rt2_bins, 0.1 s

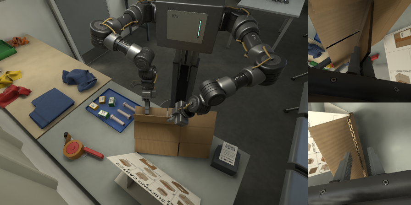R 567 -86 241, 49 11 -87, -84 -23 -50, 32. L 591 45 243, -1 -58 -81, 96 22 -17, 3. Base. Camera 1032 146 941, -58 -24 -78, -33 94 -4

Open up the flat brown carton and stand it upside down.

0 128 128 128 128 128 128 255 128 128 128 128 128 128 255 128 128 128
